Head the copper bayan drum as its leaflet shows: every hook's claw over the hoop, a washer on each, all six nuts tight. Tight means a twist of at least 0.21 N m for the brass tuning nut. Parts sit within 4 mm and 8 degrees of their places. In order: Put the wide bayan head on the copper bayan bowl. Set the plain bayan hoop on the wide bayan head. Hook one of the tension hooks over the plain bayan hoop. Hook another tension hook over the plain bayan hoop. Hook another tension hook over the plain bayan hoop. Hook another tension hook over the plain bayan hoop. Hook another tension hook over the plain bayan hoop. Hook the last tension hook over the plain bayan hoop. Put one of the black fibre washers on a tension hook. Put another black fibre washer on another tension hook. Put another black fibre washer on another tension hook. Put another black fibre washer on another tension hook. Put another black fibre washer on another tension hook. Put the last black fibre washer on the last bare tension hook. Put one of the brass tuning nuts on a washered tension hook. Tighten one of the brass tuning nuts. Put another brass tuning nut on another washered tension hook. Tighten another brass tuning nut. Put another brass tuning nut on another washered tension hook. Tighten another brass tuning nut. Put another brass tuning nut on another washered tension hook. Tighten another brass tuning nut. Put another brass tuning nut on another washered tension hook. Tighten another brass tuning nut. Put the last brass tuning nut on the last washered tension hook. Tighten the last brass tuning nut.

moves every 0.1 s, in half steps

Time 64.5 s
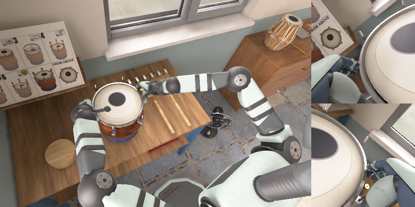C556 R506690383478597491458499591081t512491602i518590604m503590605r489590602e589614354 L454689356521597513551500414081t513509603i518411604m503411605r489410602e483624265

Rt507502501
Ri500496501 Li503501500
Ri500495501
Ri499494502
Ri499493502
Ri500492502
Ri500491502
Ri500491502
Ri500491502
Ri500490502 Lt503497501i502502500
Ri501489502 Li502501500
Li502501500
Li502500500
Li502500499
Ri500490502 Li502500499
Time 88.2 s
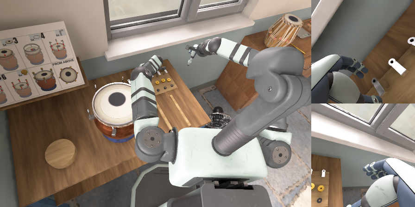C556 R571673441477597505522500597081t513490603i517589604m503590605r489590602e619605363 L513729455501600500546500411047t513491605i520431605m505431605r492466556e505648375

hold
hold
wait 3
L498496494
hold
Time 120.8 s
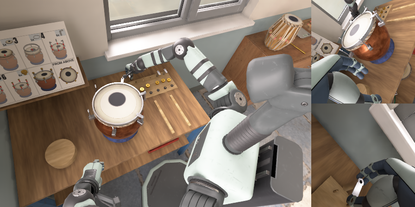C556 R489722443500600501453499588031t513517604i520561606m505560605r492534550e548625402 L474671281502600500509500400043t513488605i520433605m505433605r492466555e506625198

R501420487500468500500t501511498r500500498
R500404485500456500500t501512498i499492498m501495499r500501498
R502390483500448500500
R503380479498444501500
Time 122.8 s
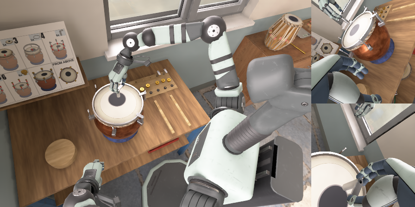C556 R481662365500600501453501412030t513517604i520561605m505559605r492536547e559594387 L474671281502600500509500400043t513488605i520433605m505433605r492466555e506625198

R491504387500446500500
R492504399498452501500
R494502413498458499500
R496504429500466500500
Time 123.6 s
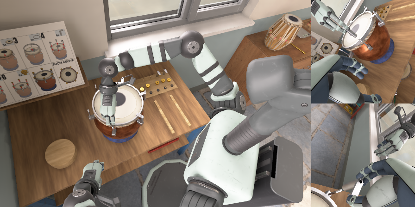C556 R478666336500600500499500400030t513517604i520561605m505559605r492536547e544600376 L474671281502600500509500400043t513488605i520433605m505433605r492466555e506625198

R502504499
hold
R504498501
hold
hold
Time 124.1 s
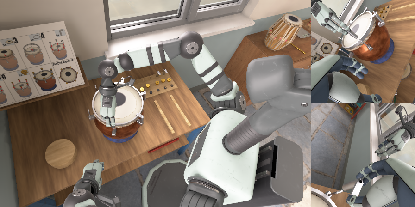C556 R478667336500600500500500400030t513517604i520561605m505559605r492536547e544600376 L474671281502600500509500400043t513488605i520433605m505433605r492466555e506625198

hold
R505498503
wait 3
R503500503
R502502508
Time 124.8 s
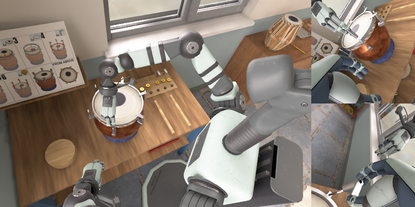C556 R478667336500600500500500400030t513517604i520561605m505559605r492536547e544600376 L474671281502600500509500400043t513488605i520433605m505433605r492466555e506625198

R503502512498500501500
R503502512t503512498
R504504509
R503504503
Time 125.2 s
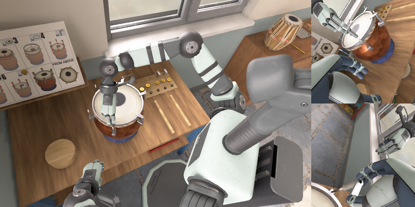C556 R478668339500600499500499400030t514517605i520561605m505558605r492536547e544601377 L474671281502600500509500400043t513488605i520433605m505433605r492467555e506625198

R502504499
R499504498
R499504498t500513498
R501504498
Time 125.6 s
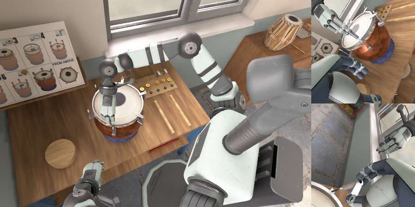C556 R478669338500600499500499400030t514517605i520561605m505558605r492536547e544601377 L474671281502600500509500400043t513488605i520433605m505433605r492466555e506625198

hold
R502502499
R502502499
R504504499
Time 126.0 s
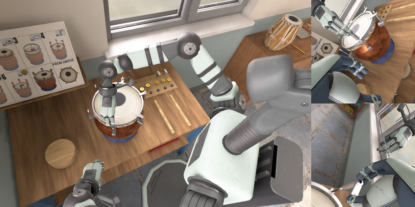C556 R477670338500600499500499400030t514517605i520561605m505558605r492536547e543602376 L474671281502600500509500400043t513488605i520433605m505433605r492466555e506625198

R504506501
hold
hold
R502500501
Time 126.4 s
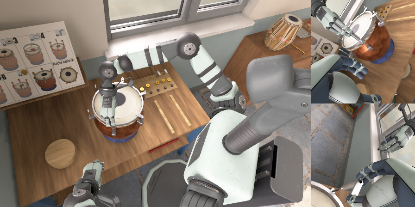C556 R477671338500600499500499400030t514517605i520561605m505558605r492536547e543602376 L474671281502600500509500400043t513488605i520433605m505433605r492466555e506625198

R502510501498502501500
R504524501
R505536503500504500500
R502544501500504500500
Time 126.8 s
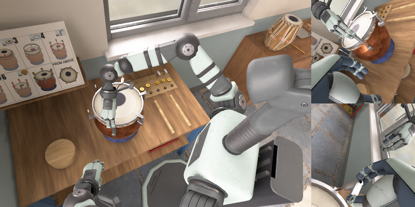C556 R478676338500600499498499400030t514517605i520561605m505558605r492536547e542603377 L474671281502600500509500400043t513488605i520433605m505433605r492466555e506625198

R502544501500504500500
R504540501
R504530501
R502520501
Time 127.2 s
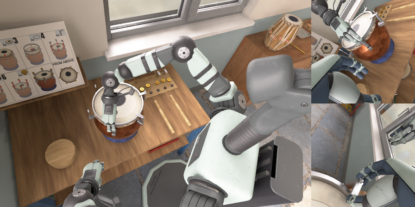C556 R478685338500600499496499400030t514517605i521561605m505558605r492536547e540606376 L474671281502600500509500400043t513488605i520433605m505433605r492466555e506625198

R502508501
hold
hold
Rt500506499i499496499m500498499
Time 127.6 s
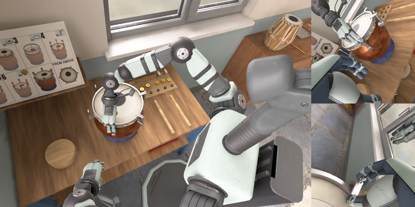C556 R478686338500600499496499400030t514517605i521561605m505558605r492536547e539607376 L474671281502600500509500400043t513488605i520433605m505433605r492466555e506625198

Rt500501500i500500501m500499500
Rt500499500i500501500m500501500
hold
Rt500499500i500501500m500501500
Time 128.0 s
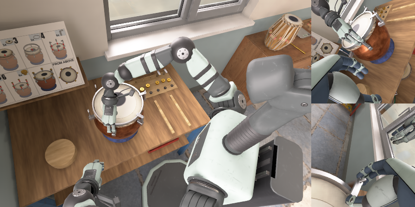C556 R478686338500600499496499400034t514515605i521563606m505560605r492536547e539607376 L474671281502600500509500400043t513488605i520433605m505433605r492466555e506625198

Rt500499500i500501500m500502500
Rt500495500i500505500m500506500
Rm500507500r500499504
Rt499497500i499503500
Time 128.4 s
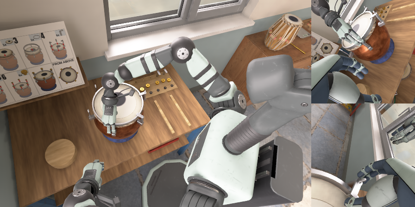C556 R478686338500600499496499400043t513511605i521567606m505566605r492535549e539607376 L474671281502600500509500400043t513488605i520433605m505433605r492466555e506625198

Rr500499504
Rr500499504
Rr500499504
R504490501
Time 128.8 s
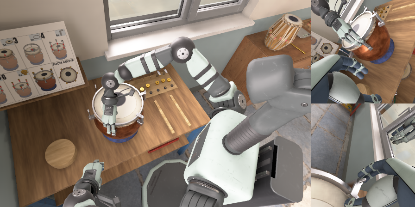C556 R478686338500600499496499400044t513511605i520567606m505567605r492534554e539607376 L474671281502600500509500400043t513488605i520433605m505433605r492466555e506625198

R504470501r500500502
R505448505500504500500t500499500i500502500m500502500r500500501
R510430516501508502500
R524438543500520500500
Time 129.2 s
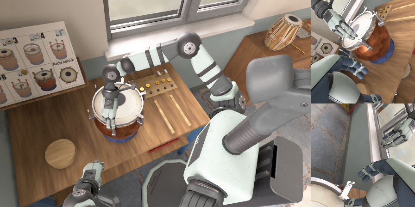C556 R479674340499600499491499400046t513510605i520569606m505569605r492534555e544602377 L474671281502600501509500400043t513488605i520433605m505433605r492466555e506625198

R541466580500538500500e569462550
R552486604500552500500
R557494615500558500500
R557494615500558500500
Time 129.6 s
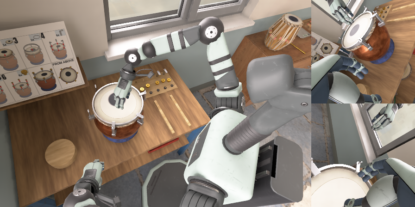C556 R489671363499600499454499411046t513510605i520569606m505569605r492534555e561593389 L474671282502600500509500400043t513488605i520433605m505433605r492466555e506625198

R556494612500556500500
R556494612502556499500
R556494612502558499500
R556496612500558500500
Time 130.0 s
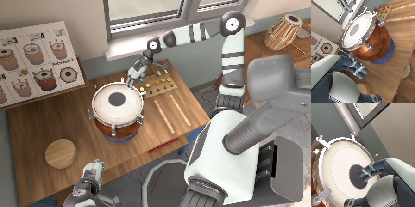C556 R501670388499600499420499440046t513510605i520569606m505569605r492534555e581590396 L474671281502600501509500400043t513488605i520433605m505433605r492466555e506625198

R556500612500556500500
R553506610502556499500
R550516607502558499500
R548528599499558498500
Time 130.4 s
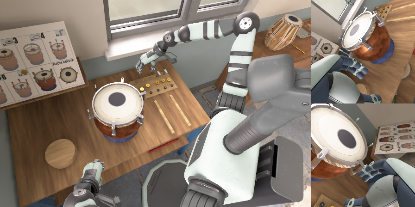C556 R512673411499600500402499479046t513510605i520569606m505569605r492534555e595590399 L474671281502600500509500400043t513488605i520433605m505433605r492466555e506625198

R548540597499558498500e530520521
R545550594502556499500
R544562590502556499500
R543574586500558500500
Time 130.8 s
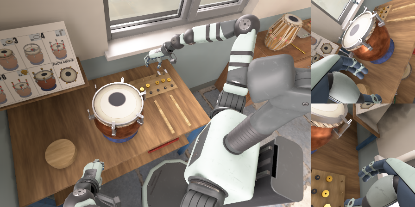C556 R522685432500600500402500522046t513510605i520569606m505569605r492534555e600595404 L474671281502600500509500400043t513488605i520433605m505433605r492467555e506625198

R541580585500558500500
R540582583502558499500
R540582583502558499500
R540582581500556500500e479558537
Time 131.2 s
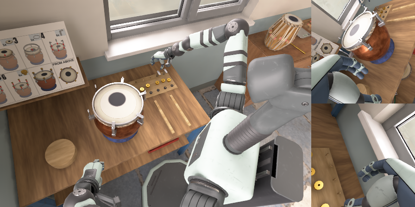C556 R530703450500600500421500561047t513510605i520569606m505569605r492534555e597605411 L474671281502600500509500400043t513488605i520433605m505433605r492466555e506625198

R537580577500554500500e476562535
R535574571500550500500
R531566562502544501500
R523560548502534501500
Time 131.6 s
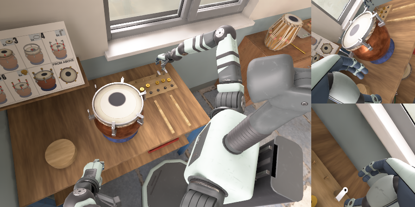C556 R537719465500600500447500585047t513510605i520569606m505569605r492534555e592617418 L474671282502600500509500400043t513488605i520433605m505433605r492466555e506625198

R516558529500522500500
R508552514500512500500
R503542503
R502526499
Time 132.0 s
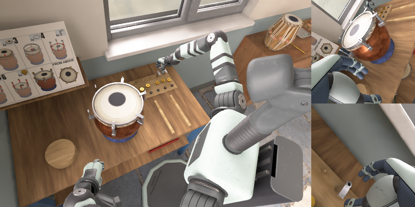C556 R539730468500600500454500589047t513510605i520569606m505569605r492534555e587626420 L474671282502600500509500400043t513488605i520433605m505433605r492466555e506625198

hold
hold
hold
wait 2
R499498496
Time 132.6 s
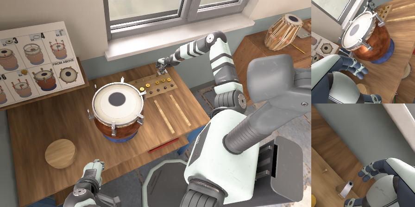C556 R539731468500600500454500589047t513510605i520569606m505569605r492534555e586627420 L474671281502600500509500400043t513488605i520433605m505433605r492466555e506625198

hold
hold
hold
R498516499
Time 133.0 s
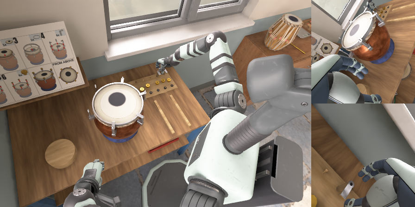C556 R539731468500600500454500589047t513510605i520569606m505569605r492534555e586627420 L474671281502600500509500400043t513488605i520433605m505433605r492466555e506625198

R496532499t500501500i500499500m500498500
R498534499t500505500i500496500m500495500
R500526500m500495500
R502514499i500495500m500495500
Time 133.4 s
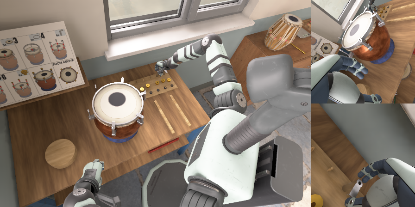C556 R538737468500600500454500589040t513513605i520566606m505565605r492534555e583631421 L474671282502600500509500400043t513488605i520433605m505433605r492466555e506625198

Rt500505500i500494500m500495500
R501498498t500505500i500494500m500495500
Rt500505500i500493500m500495500
Rt500503499i500497499m500499499
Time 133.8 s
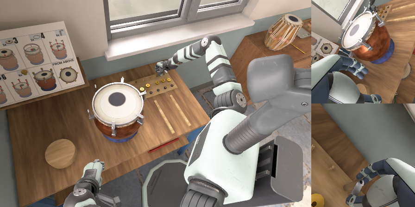C556 R538738468500600500454500589033t513516605i520561606m505561606r492534555e582632421 L474671281502600500509500400043t513488605i520433605m505433605r492466555e506625198

Rt500508498i500496499m500497499r500500499
R501496498t501513497i499495498m500496498r500500497
R501482498t501514497m500495498
R502466499i499493498m500494498
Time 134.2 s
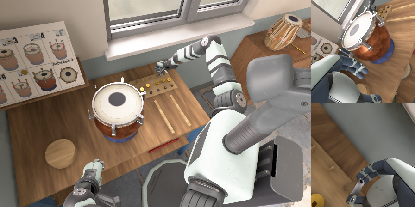C556 R538737468500600500454500589031t512517604i520561605m505561605r492534553e583631421 L474671282502600500509500400043t513488605i520433605m505433605r492466555e506625198

R502452499i499492499r500500498
R501444498500498500500r500500498
R496442493500496500500m500496499r500500498
R492442486500494500500e518464491
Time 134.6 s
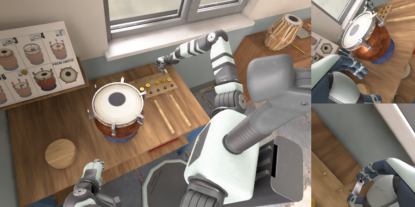C556 R538726468500600500453500588030t512518604i521561606m505559605r492534551e587623419 L474671282502600500509500400043t513488605i520433605m505433605r492466555e506625198

R483440475500488500500t502512498r500500498e516464490
R476438465499482498500e511460485
R465428453499476498500
R456416441500472500500i498491498r500501498
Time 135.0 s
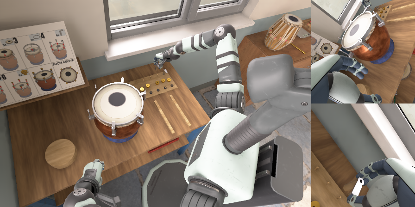C556 R532712461500600500442500581030t513518604i521561606m505559605r492534549e591614416 L474671282502600500509500400043t513488605i520433605m505433605r492466555e506625198

R452406434500468500500
R449400431500466500500
R449400431500464500500
R449402431500464500500r500501499
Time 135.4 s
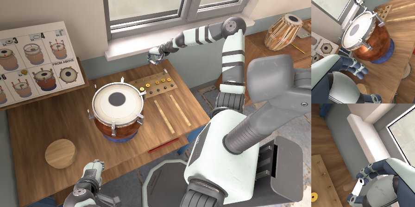C556 R520692446500600500423500564030t513518605i520561606m505559605r492535547e592601408 L474671281502600500509500400043t513488605i520433605m505433605r492466555e506625198

R447402431500464500500
R446404427500464500500
R443412422500464500500
R437422417500462500500
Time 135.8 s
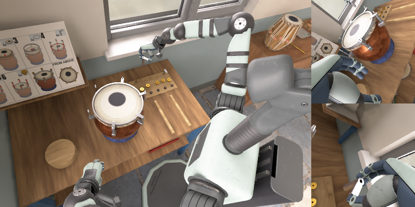C556 R508671430500600501409500541030t513518605i520561606m505559605r492536547e591591399 L474671281502600500509500400043t513488605i520433605m505433605r492466555e506625198

R431438410498462501500e467482476
R428454405498462501500e458488480
R424470400500462500500e445494479
R422484398500462500500e434500478
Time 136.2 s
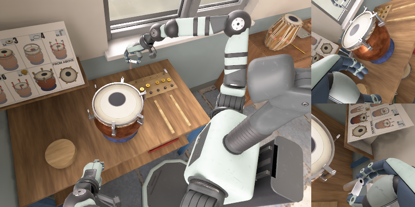C556 R492661410500600500401500513030t513518605i520561606m505559605r492536546e582588393 L474671281502600500509500400043t513488605i520433605m505433605r492466555e506625198

R422496398500464500500
R422502398498464501500
R422504398499464502500
R422504398499466502500
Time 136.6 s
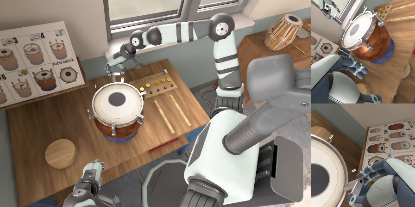C556 R474661387501600500401501486030t513518605i520561606m505559605r492536546e567589387 L474671281502600500509500400043t513488605i520433605m505433605r492466555e506625198

R425504402500468500500
R431504408500468500500
R440504419499470502500
R449504431499476502500
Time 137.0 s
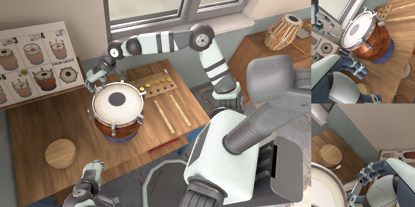C556 R458662367501600500407501462030t513518605i520561606m505559605r492536546e551595379 L474671281502600500509500400043t513488605i520433605m505433605r492466555e506625198

R458504443498480501500
R468508455500484500500
R478514471501490502500
R490518484501494502500
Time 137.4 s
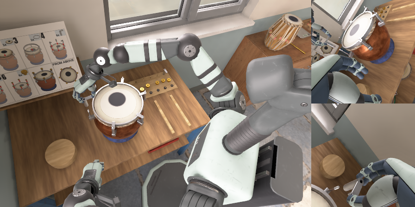C556 R450664356501600500413501451030t513518605i520561606m505559605r492536546e542601373 L474671281502600500509500400043t513488605i520433605m505433605r492466555e506625198

R498512494
hold
hold
hold
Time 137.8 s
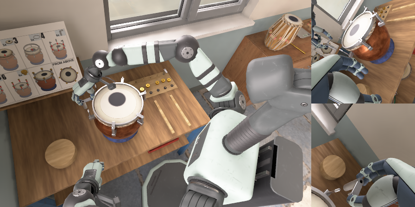C556 R449666356500600500413500450030t513518605i520561606m505559605r492536546e541602373 L474671281502600500509500400043t513488605i520433605m505433605r492466555e506625198

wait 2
R505498503
hold
R505498503
Rm501497500
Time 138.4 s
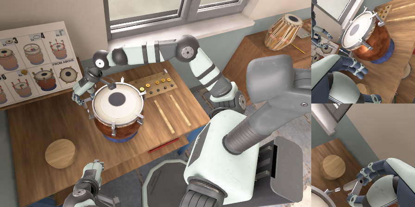C556 R449666356500600500413500450030t513518605i520561606m505559605r492536546e541602373 L474671281502600500509500400043t513488605i520433605m505433605r492466555e506625198

hold
hold
R506500500498500501500
R511500501496500501500
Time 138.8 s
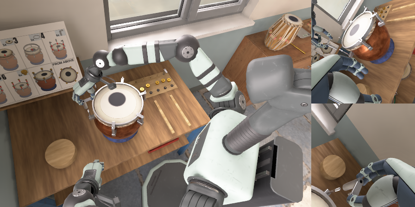C556 R450666356500600500413500450030t513518605i520561606m505559605r492536546e541602373 L474671281502600500509500400043t513488605i520433605m505433605r492466555e506625198

R513500501496500499500
R515502500496500499500
R513506501496500499500
R513506501496500501500
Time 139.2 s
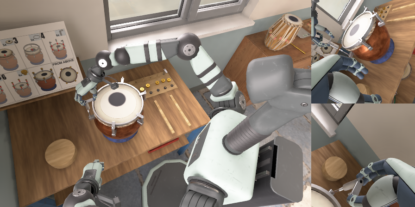C556 R452667356501600497413499450030t513517605i520561606m505559605r492536546e543602376 L474671281502600500509500400043t513488605i520433605m505433605r492466555e506625198

R508506500
R501504502498500501500
R499506502
R498506501
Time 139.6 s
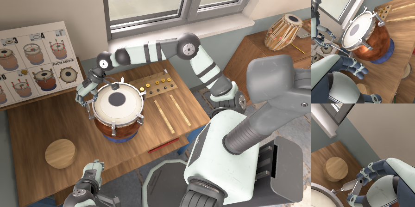C556 R452669356501600495413498450030t513517605i520561606m505559605r492536546e542603377 L474671281502600500509500400043t513488605i520433605m505433605r492466555e506625198

hold
R502502501
R502502501
R501502502
